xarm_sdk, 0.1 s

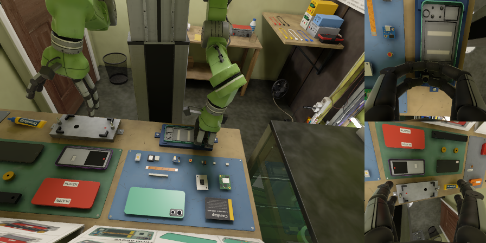R 355 -276 202, 6 -33 -94, -19 -93 31, 126, tips 18 -74 147, 18 74 147, -18 74 147, -18 -74 147. L 380 112 23, -3 -16 -99, -98 19 0, 0, tips 18 8 130, 18 -6 130, -18 -11 131, -18 13 131. Base. Camera 797 -47 550, -69 15 -71, 14 99 7
right.set_servo_cartesian([355.3, -275.9, 201.8, 161.5, -6.5, -9.1])
right.set_gripper_position(850)
right.move_thumb(18.4, -73.9, 146.6)
right.move_index(18.4, 73.8, 146.7)
right.move_middle(-18.4, 73.8, 146.7)
right.move_ring(-18.4, -73.8, 146.7)
left.set_servo_cartesian([380.5, 112.3, 23.3, 179.9, -9.2, -100.8])
left.set_gripper_position(0)
left.move_thumb(18.4, 7.8, 130.0)
left.move_index(18.4, -5.6, 129.6)
left.move_middle(-18.4, -11.3, 130.9)
left.move_ring(-18.4, 13.3, 130.6)
base.move(0.0, 0.0, 0.0)

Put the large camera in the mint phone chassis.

right.set_servo_cartesian([355.1, -275.8, 201.9, 161.5, -6.6, -9.1])
right.move_thumb(18.4, -73.8, 146.7)
right.move_index(18.4, 73.6, 146.7)
right.move_middle(-18.4, 73.6, 146.7)
right.move_ring(-18.4, -73.6, 146.7)
left.set_servo_cartesian([381.2, 112.2, 20.9, 179.8, -9.2, -100.3])
left.move_thumb(18.4, 6.7, 128.9)
left.move_index(18.4, -3.6, 128.6)
left.move_middle(-18.4, -7.3, 128.9)
left.move_ring(-18.4, 9.2, 128.6)
base.move(0.1, -0.1, 0.0)
